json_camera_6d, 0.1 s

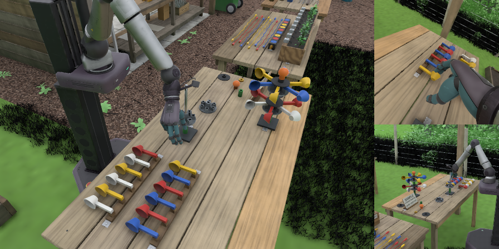R -22 39 992, 29 77 56, -29 63 -72, 72, tips 15 3 125, 24 88 126, 6 92 125, -10 40 66, -21 39 60. Base. Camera 827, 2 -75 -66
{"arm": {"position": [-0.022, 0.039, 0.992], "rotation": [0.912, -0.048, -0.407, -0.288, 0.633, -0.719], "gripper": 0.072, "thumb": [0.015, 0.003, 0.125], "index": [0.024, 0.088, 0.126], "middle": [0.006, 0.092, 0.125], "ring": [-0.010, 0.040, 0.066], "little": [-0.021, 0.039, 0.060]}, "base": [0.000, 0.000, 0.000]}

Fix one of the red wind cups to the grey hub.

{"arm": {"position": [-0.031, 0.090, 0.961], "rotation": [0.916, 0.095, -0.390, -0.363, 0.613, -0.702], "gripper": 0.050, "thumb": [0.015, 0.016, 0.125], "index": [0.024, 0.077, 0.126], "middle": [0.006, 0.080, 0.125], "ring": [-0.010, 0.040, 0.066], "little": [-0.021, 0.039, 0.060]}, "base": [0.000, 0.000, 0.000]}
